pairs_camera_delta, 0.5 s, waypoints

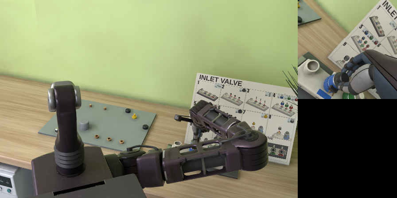R 180 146 1276, -4 86 51, 28 -48 83, 18, tips 12 23 105, 20 53 106, 5 54 106, -9 36 47, -18 35 42. Base. Camera 877, 5 -86 -51

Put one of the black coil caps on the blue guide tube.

position x=+0 y=+4 z=+3 grip=-15 thumb thumb_x=+2 thumb_y=+12 thumb_z=-3 index index_x=-2 index_y=-8 index_z=-3 middle middle_x=+0 middle_y=-3 middle_z=-1 ring ring_x=+0 ring_y=+0 ring_z=+0 little little_x=+0 little_y=+0 little_z=+0
